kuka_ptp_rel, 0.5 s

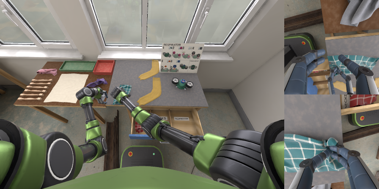R joints -44 33 55 -29 -62 -123, 560 186 778, -4 6 -100, -100 8 4, 0, tips 0 -8 145, 12 4 146, -12 5 147. L joints 23 6 100 33 -73 150, 545 323 827, 5 -22 -97, 98 -18 9, 33, tips 0 26 145, 12 -25 147, -12 -25 146. Torso joints 608. Base. Head 0 57. Camera 103 2 1601, 54 0 -84, 0 -100 0

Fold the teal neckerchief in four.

R: PTP_REL {A1 0.64, A2 -4.40, A3 10.07, A4 1.85, A5 -0.63, A6 -3.67}
L: GRIP(33.8)
